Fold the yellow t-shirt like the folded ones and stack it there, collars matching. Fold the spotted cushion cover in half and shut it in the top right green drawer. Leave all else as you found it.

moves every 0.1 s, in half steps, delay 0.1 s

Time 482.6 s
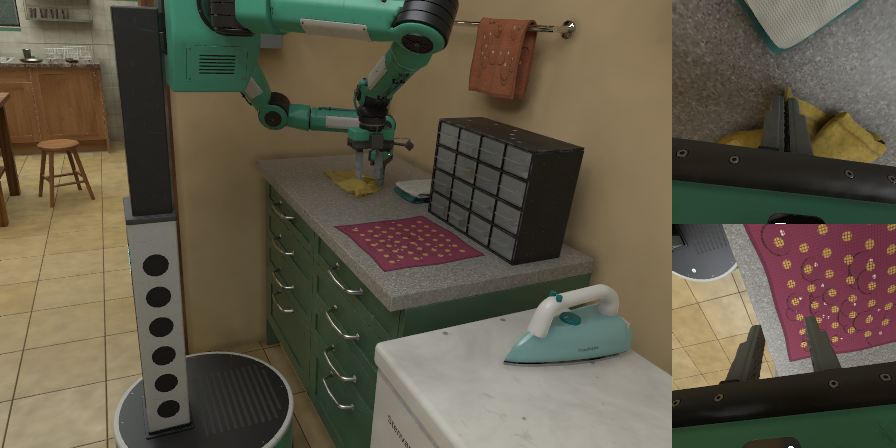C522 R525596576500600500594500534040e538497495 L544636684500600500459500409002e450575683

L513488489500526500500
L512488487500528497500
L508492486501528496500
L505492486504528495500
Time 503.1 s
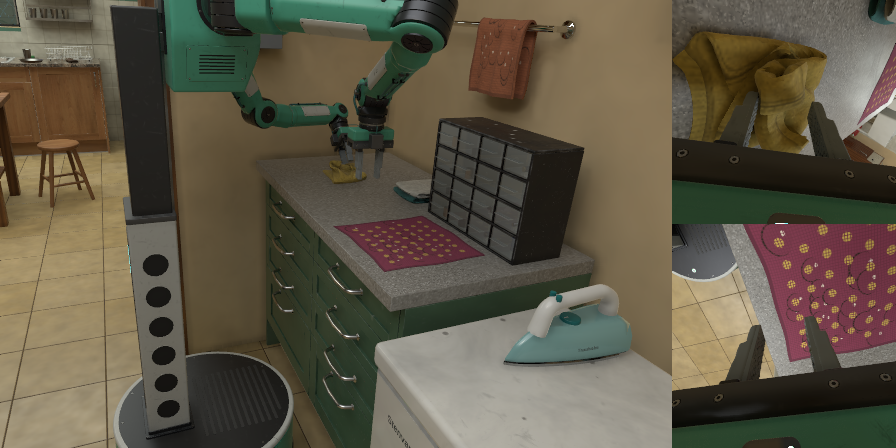C522 R525596576500600500594500534040e538497495 L517629722524574437525432431049e436578694

hold
hold
hold
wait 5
L495486506511500505500
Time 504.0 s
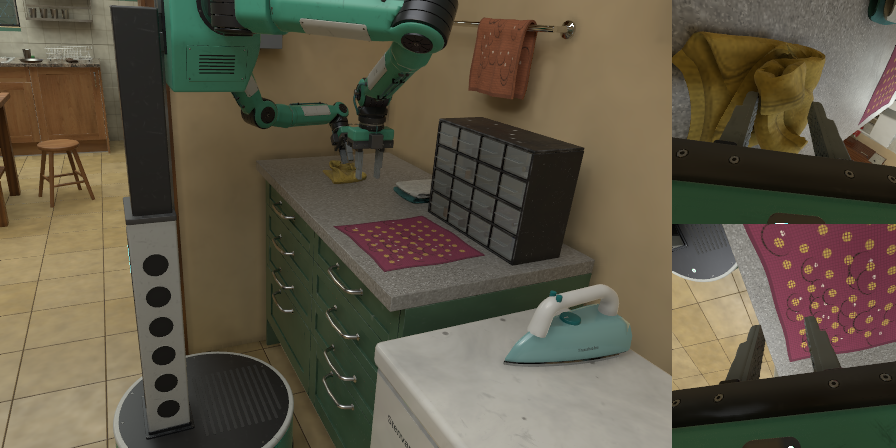C522 R525596576500600500594500534040e538497495 L517629722524574437525433430049e436578693

L492472511523500509500
L491466513526500512500
L490468510525500510493
L494474498527500510500
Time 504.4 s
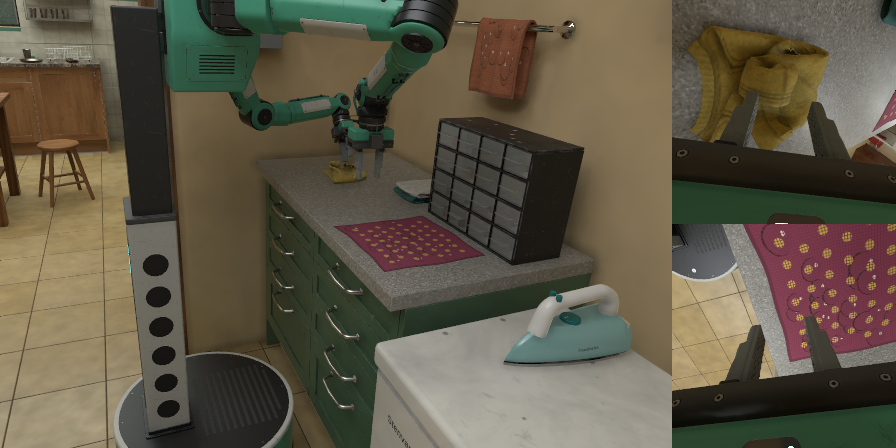C522 R525596576500600500594500534040e538497495 L516624725518584450530446421046e434579693

L497480480531500512492
L500482470532500514500e497512473
L498482469533500512493
L498482472532500511500
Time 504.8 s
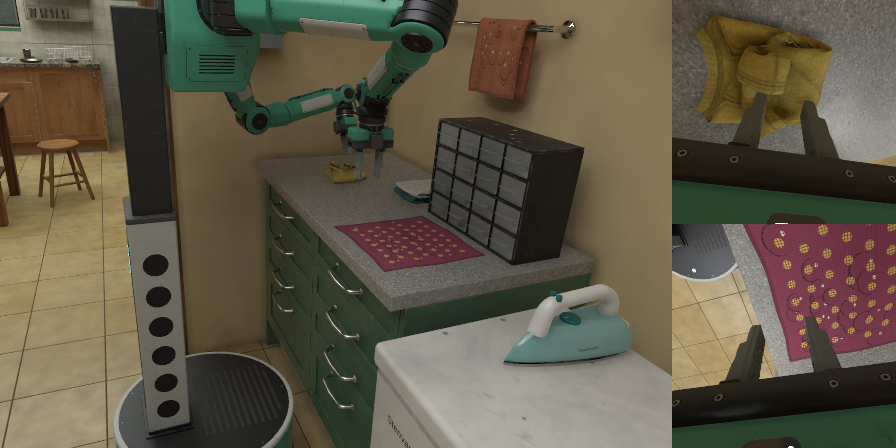C522 R525596576500600500594500534040e538497495 L516619721510595471534469411027e431582689

L498482472531500512492
L498480472531500512500
L497482473529500511500
L496488485518500506500
